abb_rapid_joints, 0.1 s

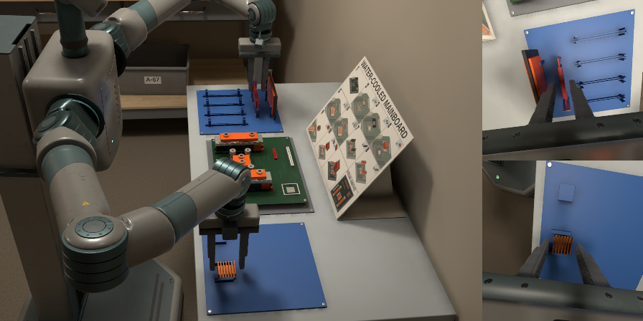R joints 119 70 -122 130 -85 80 -39, 441 -370 890, 0 0 -100, 99 11 0, 57. L joints 106 62 -98 116 99 -92 -31, 521 347 944, 0 0 -100, -100 -9 0, 30. Torso joints 617. Base. Camera 444 -1229 1863, 2 79 -61, 100 0 4
T_ROB_R: MoveAbsJ [119.3,69.8,-122.1,129.9,-85.0,80.3,-39.1], vmax, fine, tool0;
T_ROB_R: g_MoveTo 56.7;
T_ROB_L: MoveAbsJ [105.6,61.5,-98.4,116.2,98.8,-91.6,-30.7], vmax, fine, tool0;
T_ROB_L: g_MoveTo 29.7;
Set_torso [617.5];
Set_base [0.0,0.0,0.0];

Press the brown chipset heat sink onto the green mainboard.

T_ROB_R: MoveAbsJ [117.6,69.9,-122.6,130.0,-86.8,79.0,-39.1], vmax, fine, tool0;
Set_base [0.0,0.1,0.0];
